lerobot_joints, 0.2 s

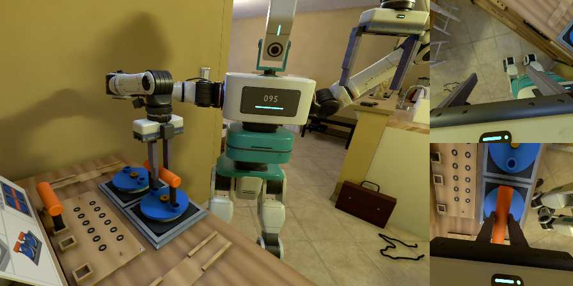R joints 102 78 -90 125 -82 98 -2, 348 -336 958, 0 0 -100, -76 65 0, 31. L joints 156 44 -104 98 142 -115 60, 294 220 1249, 0 0 -100, 0 -100 0, 128. Torso joints 330. Base. Camera 866 -182 1272, -93 0 -37, -3 100 7
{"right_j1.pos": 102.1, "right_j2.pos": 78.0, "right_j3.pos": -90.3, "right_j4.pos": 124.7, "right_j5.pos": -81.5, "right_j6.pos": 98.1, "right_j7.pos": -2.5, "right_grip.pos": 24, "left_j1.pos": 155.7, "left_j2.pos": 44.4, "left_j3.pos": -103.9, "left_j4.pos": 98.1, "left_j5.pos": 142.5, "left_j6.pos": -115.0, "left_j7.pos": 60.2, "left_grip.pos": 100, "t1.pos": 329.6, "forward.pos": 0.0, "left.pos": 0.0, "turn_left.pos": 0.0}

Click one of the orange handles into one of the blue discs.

{"right_j1.pos": 101.6, "right_j2.pos": 78.1, "right_j3.pos": -90.4, "right_j4.pos": 126.3, "right_j5.pos": -81.2, "right_j6.pos": 97.5, "right_j7.pos": -0.9, "right_grip.pos": 17, "left_j1.pos": 155.7, "left_j2.pos": 44.4, "left_j3.pos": -103.9, "left_j4.pos": 98.1, "left_j5.pos": 142.5, "left_j6.pos": -115.0, "left_j7.pos": 60.2, "left_grip.pos": 100, "t1.pos": 329.7, "forward.pos": -0.3, "left.pos": 0.0, "turn_left.pos": 0.0}
